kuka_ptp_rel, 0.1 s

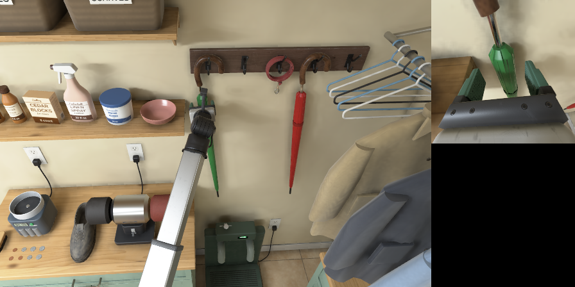R joints 20 120 288 285 26 -46 150, 1023 -343 572, 97 -3 -22, 0 -99 11, 74. Camera 31 -322 1303, 72 -6 -69, -6 -100 2

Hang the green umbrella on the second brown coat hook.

PTP_REL {A1 -0.19, A2 -0.35, A3 4.4, A4 4.3, A5 -0.09, A6 0.39, A7 -0.01}
